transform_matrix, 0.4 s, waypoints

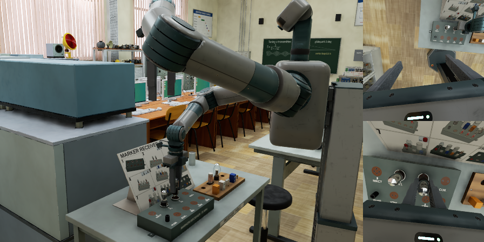R 530 -2 109, 0 0 -100, -24 -97 0, 28. L 454 301 579, 0 0 -100, 0 -100 0, 128. Base. Camera 28 1200 709, 36 -91 -21, -93 -37 2
right matrix: 0.971 -0.239 -0.003 0.530 -0.239 -0.971 -0.002 -0.002 -0.003 0.003 -1.000 0.109; gripper: 0.028
left matrix: 1.000 0.000 -0.002 0.454 0.000 -1.000 0.000 0.301 -0.002 0.000 -1.000 0.579; gripper: 0.128
base: 0.000 0.000 0.000

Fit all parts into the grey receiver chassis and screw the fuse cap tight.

right matrix: 0.969 -0.247 0.002 0.531 -0.247 -0.969 0.002 -0.002 0.002 -0.003 -1.000 0.093; gripper: 0.017
